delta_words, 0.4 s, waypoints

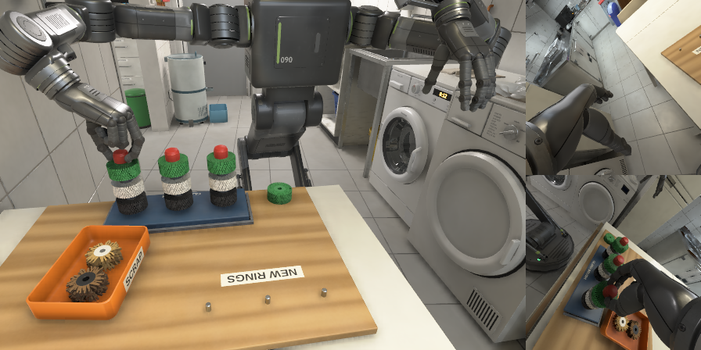R -272 255 526, -1 100 1, 100 1 8, 20, tips 14 30 124, 24 66 125, 6 65 125, -10 40 63, -21 39 57. L 371 162 613, 0 100 0, -20 0 98, 96, tips 15 12 123, 21 -106 124, 4 -106 125, -13 -107 122, -28 -104 102. Base. Camera 421, 0 49 87, 100 -1 0

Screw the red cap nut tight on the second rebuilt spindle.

R right 1 up 1 away 1 tipnear 1 cw 49 close 15t502513497i499493498m500491497r500500496l500500497 L up 1 away 1 tipaway 0
